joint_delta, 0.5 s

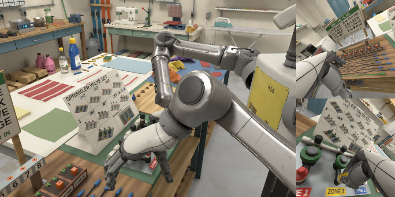R joints 88 48 -99 123 -120 96 -35, 483 -187 913, 1 -1 -100, 66 -75 2, 0, tips 17 39 133, 18 63 135, 7 49 68, -11 46 61. L joints 56 86 -32 133 75 -83 61, 559 335 1179, 0 0 -100, -100 0 0, 104, tips 9 10 133, 25 -112 135, 7 -113 135, -11 -113 131. Torso joints 736. Base. Camera 560 716 1567, -4 -89 -46, -100 4 1

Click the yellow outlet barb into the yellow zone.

R491498495493493491498500t503528488i505470486m500500500r500499500 L505495498496500496498500 T499 B500500500
